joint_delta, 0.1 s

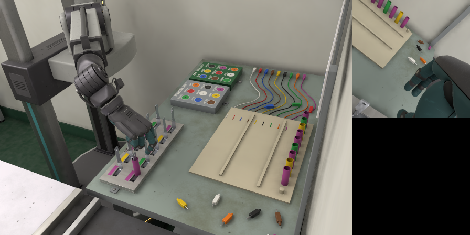R joints 48 90 55 30 -68 -54, 514 -381 923, 0 2 -100, 100 0 0, 31, tips 15 24 122, 24 71 123, 6 71 123, -8 29 72, -18 31 64. Torso joints 619. Base. Camera 963 -955 1517, -41 71 -57, 89 45 -7

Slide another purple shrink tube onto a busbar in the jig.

R452504521479522547501t500500500i500500500m500501500r500501503l500500502 B500500500
